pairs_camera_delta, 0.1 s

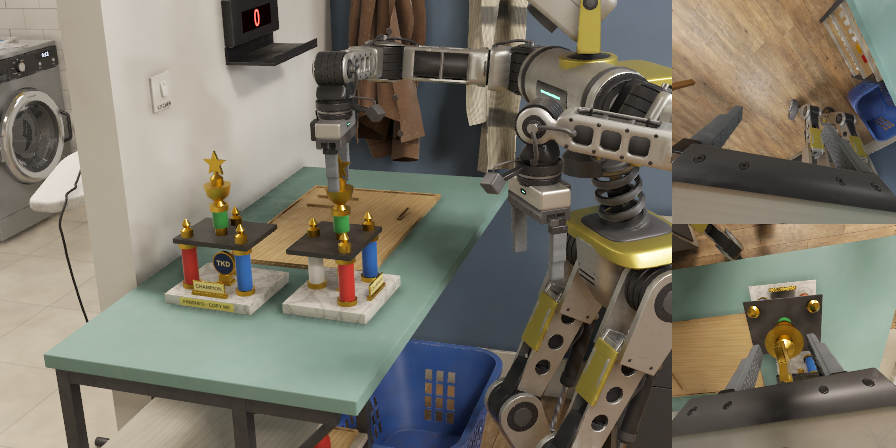R 5 -83 1854, 5 94 34, -26 34 -90, 62. L 302 49 1490, 5 94 34, -26 -31 91, 110. Base. Camera 793, -5 -94 -34

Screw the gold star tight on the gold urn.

R: position x=+0 y=+0 z=+0 rotation rx=-0.1 ry=-2.0 rz=-0.7 | L: position x=+0 y=+0 z=+0 | base forward=+0 left=+0 turn_left=+0.0
